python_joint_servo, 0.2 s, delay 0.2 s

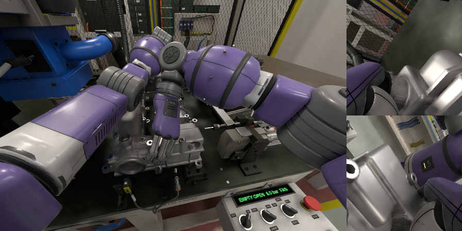R joints 121 -10 -83 69 131 -106 -139, 342 166 1008, -23 38 -90, -80 -60 -5, 33, tips 17 36 121, 22 84 126, 5 84 128, -13 84 121. L joints 112 18 -19 31 -9 -89 17, 694 423 1022, -26 26 -93, -80 -59 6, 58, tips 17 -20 126, 21 -92 125, 5 -93 126, -12 -93 122. Torso joints 388. Base. Head 26 39. Camera 180 39 1278, 70 34 -63, 43 -90 0
right.servo_j([2.117, -0.169, -1.449, 1.210, 2.285, -1.844, -2.426])
right.gripper.move(0.033)
right.move_thumb(0.017, 0.036, 0.121)
right.move_index(0.022, 0.084, 0.126)
right.move_middle(0.005, 0.084, 0.128)
right.move_ring(-0.013, 0.084, 0.121)
left.servo_j([1.950, 0.309, -0.335, 0.545, -0.164, -1.545, 0.293])
left.gripper.move(0.058)
left.move_thumb(0.017, -0.020, 0.126)
left.move_index(0.021, -0.092, 0.125)
left.move_middle(0.005, -0.093, 0.126)
left.move_ring(-0.012, -0.093, 0.122)
torso.move(0.388)
base.move(0.000, 0.000, 0.000)
head.move(0.449, 0.680)

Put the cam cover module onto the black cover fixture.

right.servo_j([2.125, -0.178, -1.437, 1.170, 2.296, -1.857, -2.430])
right.gripper.move(0.018)
right.move_thumb(0.020, 0.066, 0.104)
right.move_index(0.020, 0.043, 0.115)
right.move_middle(0.004, 0.057, 0.120)
right.move_ring(-0.013, 0.076, 0.120)
left.servo_j([1.907, 0.319, -0.335, 0.665, -0.166, -1.605, 0.296])
left.gripper.move(0.043)
left.move_thumb(0.018, -0.050, 0.119)
left.move_index(0.020, -0.055, 0.119)
left.move_middle(0.004, -0.068, 0.122)
left.move_ring(-0.012, -0.086, 0.122)
torso.move(0.389)
